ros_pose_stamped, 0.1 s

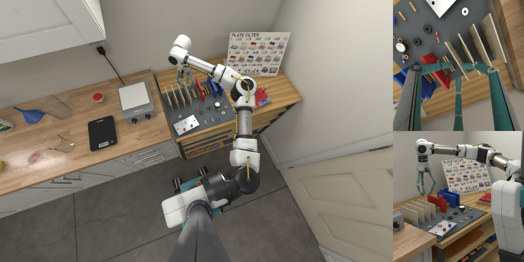R 701 -198 156, 0 -1 -100, 88 48 -1, 37, tips 0 -28 199, 15 9 200, -25 14 200. Base. Camera 73 -27 973, 33 -13 -93, -36 -93 0
pose: {position: {x: 0.7009, y: -0.1982, z: 0.1562}, orientation: {x: 0.511, y: 0.860, z: -0.005, w: 0.002}}
gripper: {position: 0.0370}
thumb: {thumb_x: 0.0000, thumb_y: -0.0283, thumb_z: 0.1991}
index: {index_x: 0.0153, index_y: 0.0086, index_z: 0.1995}
middle: {middle_x: -0.0251, middle_y: 0.0144, middle_z: 0.1995}
base: {forward: 0.0000, left: 0.0000, turn_left: 0.000}

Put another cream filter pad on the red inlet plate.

pose: {position: {x: 0.7000, y: -0.1987, z: 0.1202}, orientation: {x: 0.511, y: 0.860, z: -0.008, w: 0.007}}
thumb: {thumb_x: 0.0000, thumb_y: -0.0278, thumb_z: 0.1990}
index: {index_x: 0.0152, index_y: 0.0086, index_z: 0.1990}
middle: {middle_x: -0.0245, middle_y: 0.0149, middle_z: 0.1991}
base: {forward: 0.0000, left: 0.0001, turn_left: 0.000}
